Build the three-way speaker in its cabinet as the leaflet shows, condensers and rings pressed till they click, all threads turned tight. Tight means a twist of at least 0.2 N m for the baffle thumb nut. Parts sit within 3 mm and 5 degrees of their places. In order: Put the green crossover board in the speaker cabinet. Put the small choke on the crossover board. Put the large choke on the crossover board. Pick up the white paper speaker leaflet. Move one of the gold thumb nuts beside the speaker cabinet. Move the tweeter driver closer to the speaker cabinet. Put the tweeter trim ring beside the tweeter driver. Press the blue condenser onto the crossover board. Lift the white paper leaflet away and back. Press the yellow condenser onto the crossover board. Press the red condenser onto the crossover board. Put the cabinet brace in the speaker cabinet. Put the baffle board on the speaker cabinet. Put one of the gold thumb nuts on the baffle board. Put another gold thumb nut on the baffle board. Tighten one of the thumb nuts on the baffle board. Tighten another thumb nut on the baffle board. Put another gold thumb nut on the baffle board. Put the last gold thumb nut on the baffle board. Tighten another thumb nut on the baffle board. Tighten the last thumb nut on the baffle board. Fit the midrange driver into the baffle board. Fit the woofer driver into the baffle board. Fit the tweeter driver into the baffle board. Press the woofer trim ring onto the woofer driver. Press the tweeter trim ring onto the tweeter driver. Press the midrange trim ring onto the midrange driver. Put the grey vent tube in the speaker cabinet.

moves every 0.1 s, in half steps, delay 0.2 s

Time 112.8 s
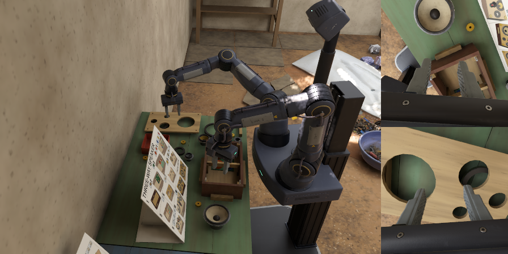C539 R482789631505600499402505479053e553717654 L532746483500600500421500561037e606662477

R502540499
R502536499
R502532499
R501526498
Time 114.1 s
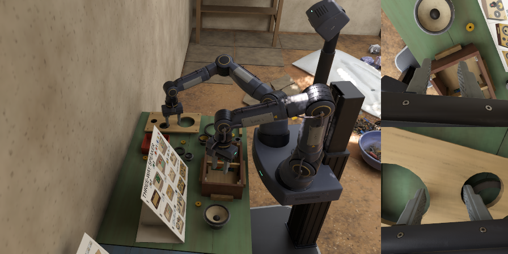C539 R482805630504600499403504478053e551724655 L532746483500600500421500561037e607662477

R502498499500500500460
R502498499500500500490
R501494498500500500490
R501466498500500500490
R502432499500502500500
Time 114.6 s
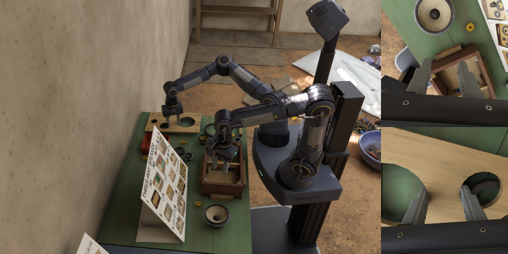C539 R482805630504600500403504478044e551724655 L532746483500600500421500561037e607662477

R505406497500504500500
R507398489500508500500e515452492
R516406473502520501500e513452489
R527424456504532501500e518450488
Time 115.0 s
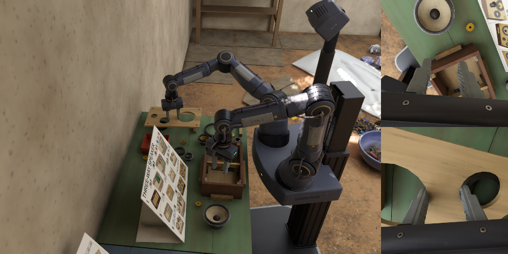C539 R483790630504600499402504480044e554714654 L532746483500600500421500561037e607662477

R538446438503536503500
R545470427502536501500
R548486422502536501500
R551494421502536501500
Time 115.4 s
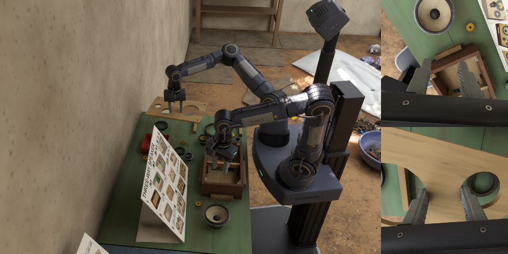C539 R489776619503600500400503504044e558704651 L532746483500600500421500561037e606662477

R551498419502538501500e501476482
R552498417502538501500
R551498421502536499500
R551498421502536499500
